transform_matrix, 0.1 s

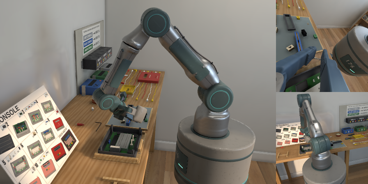R 341 -165 71, -67 -41 -62, -57 82 8, 19. Base. Camera 606 1015 660, -21 -91 -35, -98 21 4
matrix: -0.471 -0.572 -0.671 0.341 -0.410 0.816 -0.407 -0.165 0.781 0.083 -0.619 0.071; gripper: 0.019
base: 0.000 0.000 0.000

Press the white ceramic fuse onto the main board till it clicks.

matrix: -0.408 -0.698 -0.588 0.348 -0.471 0.713 -0.519 -0.155 0.782 0.065 -0.620 0.070; gripper: 0.017
